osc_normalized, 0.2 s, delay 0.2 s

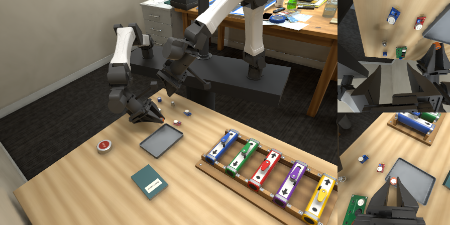R 491 63 61, -16 60 -78, 97 24 -1, 18. L 361 45 113, 12 -62 -78, 98 19 0, 68. Camera 1018 481 655, -62 -45 -64, -51 85 -10

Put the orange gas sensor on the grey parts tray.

[-0.001, 0.004, -0.006, -0.002, 0.005, -0.004, 0.62, 0.000, 0.000, 0.000, 0.000, 0.000, 0.000, -0.81]
